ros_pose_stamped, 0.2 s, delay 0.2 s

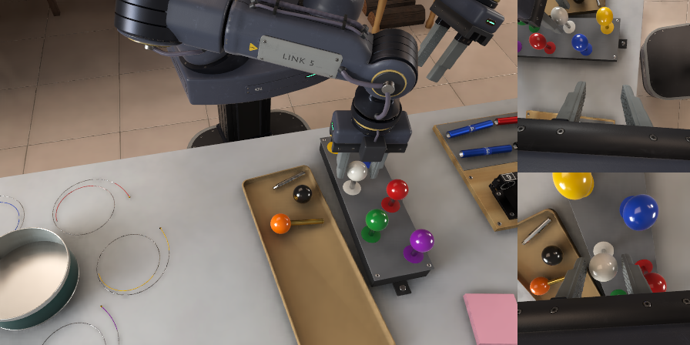R 522 -34 85, 0 0 -100, 37 93 0, 45. L 430 136 185, 8 -47 -88, -97 17 -18, 45. Camera 870 -350 664, -56 22 -80, 37 93 0
right_pose: {position: {x: 0.5220, y: -0.0338, z: 0.0854}, orientation: {x: -0.191, y: -0.982, z: 0.001, w: 0.001}}
right_gripper: {position: 0.0445}
left_pose: {position: {x: 0.4298, y: 0.1356, z: 0.1847}, orientation: {x: 0.606, y: -0.757, z: 0.214, w: 0.117}}
left_gripper: {position: 0.0446}

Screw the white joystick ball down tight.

right_pose: {position: {x: 0.5230, y: -0.0334, z: 0.0847}, orientation: {x: -0.025, y: -1.000, z: 0.002, w: 0.003}}
right_gripper: {position: 0.0045}
left_pose: {position: {x: 0.4299, y: 0.1355, z: 0.1846}, orientation: {x: 0.606, y: -0.757, z: 0.213, w: 0.117}}
